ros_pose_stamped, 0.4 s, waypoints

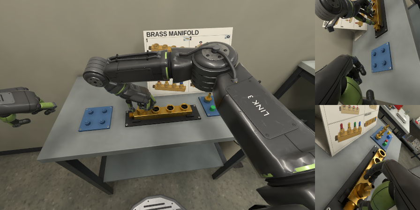R 459 17 946, 0 0 -100, 15 -99 0, 46, tips 14 16 124, 24 76 125, 6 77 125, -10 41 63, -21 39 57. L 389 327 1021, 32 19 -93, -50 86 0, 22, tips 17 -21 106, 17 -73 107, 6 -43 74, -10 -40 66, -21 -39 60. Base. Head -7 47. Camera 101 -6 1346, 67 -8 -74, -12 -99 0
right_pose: {position: {x: 0.4586, y: 0.0167, z: 0.9462}, orientation: {x: -0.997, y: -0.074, z: 0.000, w: 0.002}}
right_gripper: {position: 0.0458}
right_thumb: {thumb_x: 0.0142, thumb_y: 0.0159, thumb_z: 0.1239}
right_index: {index_x: 0.0236, index_y: 0.0764, index_z: 0.1251}
right_middle: {middle_x: 0.0062, middle_y: 0.0770, middle_z: 0.1249}
right_ring: {ring_x: -0.0098, ring_y: 0.0407, ring_z: 0.0634}
right_little: {little_x: -0.0214, little_y: 0.0394, little_z: 0.0571}
left_pose: {position: {x: 0.3885, y: 0.3273, z: 1.0211}, orientation: {x: -0.256, y: 0.948, z: 0.052, w: 0.183}}
left_gripper: {position: 0.0217}
left_thumb: {thumb_x: 0.0168, thumb_y: -0.0212, thumb_z: 0.1062}
left_index: {index_x: 0.0166, index_y: -0.0726, index_z: 0.1074}
left_middle: {middle_x: 0.0064, middle_y: -0.0432, middle_z: 0.0744}
left_ring: {ring_x: -0.0097, ring_y: -0.0401, ring_z: 0.0660}
left_little: {little_x: -0.0210, little_y: -0.0394, little_z: 0.0598}
base: {forward: 0.0000, left: 0.0000, turn_left: 0.000}
head: {pan: -0.122, tilt: 0.826}

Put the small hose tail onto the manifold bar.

right_pose: {position: {x: 0.4612, y: 0.0044, z: 0.9860}, orientation: {x: -0.993, y: -0.119, z: -0.012, w: -0.001}}
right_gripper: {position: 0.0448}
right_thumb: {thumb_x: 0.0147, thumb_y: 0.0167, thumb_z: 0.1240}
right_index: {index_x: 0.0235, index_y: 0.0766, index_z: 0.1250}
right_middle: {middle_x: 0.0062, middle_y: 0.0771, middle_z: 0.1249}
right_ring: {ring_x: -0.0098, ring_y: 0.0402, ring_z: 0.0653}
right_little: {little_x: -0.0215, little_y: 0.0391, little_z: 0.0589}
left_pose: {position: {x: 0.3886, y: 0.3276, z: 1.0210}, orientation: {x: -0.256, y: 0.948, z: 0.052, w: 0.183}}
left_gripper: {position: 0.0219}
left_thumb: {thumb_x: 0.0167, thumb_y: -0.0212, thumb_z: 0.1062}
left_index: {index_x: 0.0168, index_y: -0.0728, index_z: 0.1073}
left_middle: {middle_x: 0.0065, middle_y: -0.0433, middle_z: 0.0737}
left_ring: {ring_x: -0.0098, ring_y: -0.0400, ring_z: 0.0659}
left_little: {little_x: -0.0208, little_y: -0.0395, little_z: 0.0599}
base: {forward: -0.0001, left: -0.0002, turn_left: 0.000}
head: {pan: -0.123, tilt: 0.825}
